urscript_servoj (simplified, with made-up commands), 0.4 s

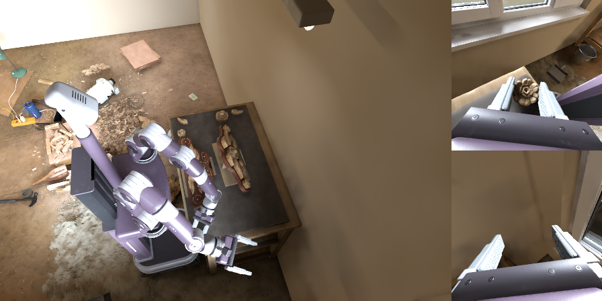R joints 48 -17 34 117 -52 -26 -134, 413 -466 1196, 82 -39 -41, -47 -87 -11, 94. L joints -43 42 59 54 -107 -55 -148, 241 -224 844, -52 -60 -61, -76 65 0, 47. Torso joints 731. Base. Camera 252 -675 2302, 15 52 -84, 97 -25 1
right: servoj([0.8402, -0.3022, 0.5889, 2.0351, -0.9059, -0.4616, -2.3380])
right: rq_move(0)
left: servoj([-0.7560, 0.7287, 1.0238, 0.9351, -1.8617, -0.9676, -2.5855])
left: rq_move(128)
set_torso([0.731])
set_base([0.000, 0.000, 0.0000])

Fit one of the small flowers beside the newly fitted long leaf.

right: servoj([0.8384, -0.3032, 0.5896, 2.0348, -0.9036, -0.4601, -2.3394])
left: servoj([-0.6924, 0.5747, 1.0347, 1.0467, -1.9129, -1.1140, -2.5618])
left: rq_move(156)
